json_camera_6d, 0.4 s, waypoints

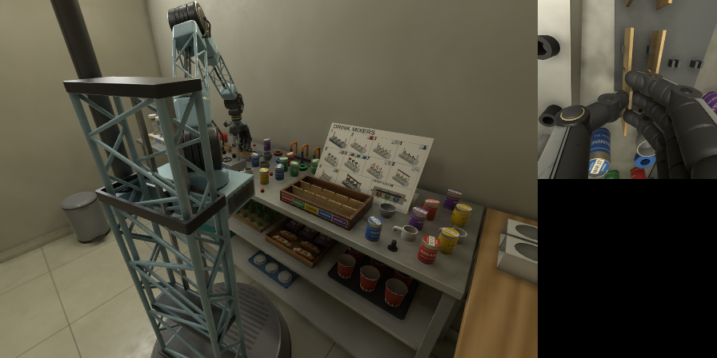R -161 -187 1453, 10 83 55, 55 -51 67, 0, tips 0 -9 174, 30 5 176, 0 13 178, -30 5 176. Base. Camera 1367, -3 -89 -46
{"arm": {"position": [-0.161, -0.187, 1.453], "rotation": [-0.831, -0.230, 0.506, 0.547, -0.507, 0.666], "gripper": 0.000, "thumb": [0.000, -0.009, 0.174], "index": [0.030, 0.005, 0.176], "middle": [0.000, 0.013, 0.178], "ring": [-0.030, 0.005, 0.176]}, "base": [0.000, 0.000, 0.000]}

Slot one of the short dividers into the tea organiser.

{"arm": {"position": [-0.155, -0.240, 1.413], "rotation": [-0.834, -0.229, 0.503, 0.543, -0.510, 0.668], "gripper": 0.000, "thumb": [0.000, -0.002, 0.171], "index": [0.030, 0.005, 0.176], "middle": [0.000, 0.004, 0.175], "ring": [-0.030, 0.006, 0.176]}, "base": [0.000, 0.000, 0.000]}
